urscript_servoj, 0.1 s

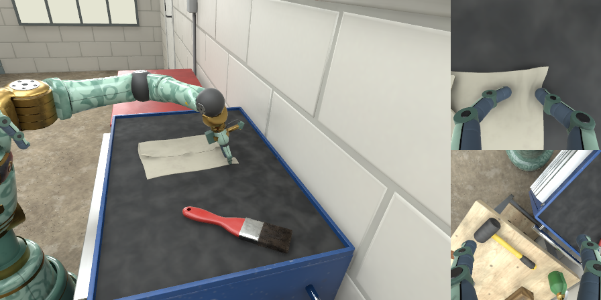R joints 147 19 -113 75 137 -101 -40, 383 -59 258, 0 0 -100, 0 100 0, 83, tips 0 -50 96, 0 49 97. L joints 88 75 -78 90 -107 86 -28, 422 425 10, 20 22 -95, 75 -67 1, 20, tips 0 13 96, 0 -18 96. Torso joints 356. Camera 712 -141 425, -40 75 -52, 87 49 4
servoj([2.5642, 0.3322, -1.9693, 1.3047, 2.3927, -1.7675, -0.6924]) # right
rq_move(0) # right
set_thumb([0.000, -0.050, 0.096]) # right
set_index([0.000, 0.049, 0.097]) # right
servoj([1.5347, 1.3099, -1.3666, 1.5629, -1.8670, 1.5078, -0.4826]) # left
rq_move(194) # left
set_thumb([0.000, 0.013, 0.096]) # left
set_index([0.000, -0.018, 0.096]) # left
set_torso([0.356])

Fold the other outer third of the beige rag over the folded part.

servoj([2.5646, 0.3303, -1.9689, 1.3009, 2.3931, -1.7696, -0.6933]) # right
servoj([1.5232, 1.3084, -1.3745, 1.5575, -1.8670, 1.4957, -0.4801]) # left
rq_move(204) # left
set_thumb([0.000, 0.009, 0.096]) # left
set_index([0.000, -0.019, 0.096]) # left
